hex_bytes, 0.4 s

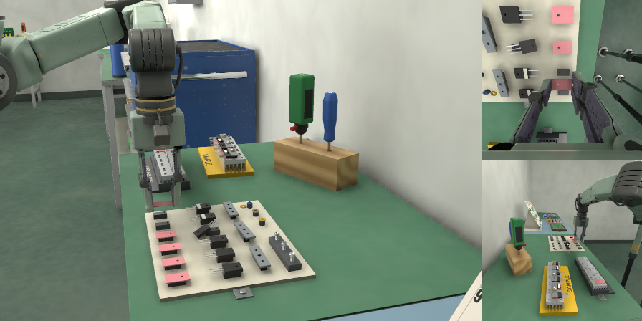R -139 309 778, 0 100 0, -97 0 -24, 33. Base. Camera 1130, 0 30 95, 100 1 0

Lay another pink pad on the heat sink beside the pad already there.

3F0794726800800800BE5800800800
